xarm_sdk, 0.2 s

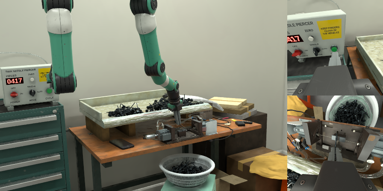R 157 -544 94, 14 -32 -94, 15 94 -29, 3. L 443 88 360, 89 -16 -42, -18 -98 0, 0. Base. Camera -1148 668 587, 79 -58 -18, -60 -80 -4
right.set_servo_cartesian([156.9, -544.1, 93.9, -162.6, 10.5, 174.2])
right.set_gripper_position(30)
left.set_servo_cartesian([442.6, 87.5, 360.4, -179.9, -65.0, -10.4])
left.set_gripper_position(0)
base.move(0.0, 0.0, 0.0)

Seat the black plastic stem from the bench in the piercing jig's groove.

right.set_servo_cartesian([159.1, -545.5, 84.1, -165.2, 10.6, 168.8])
right.set_gripper_position(35)
left.set_servo_cartesian([442.6, 87.7, 360.7, -179.8, -65.0, -10.4])
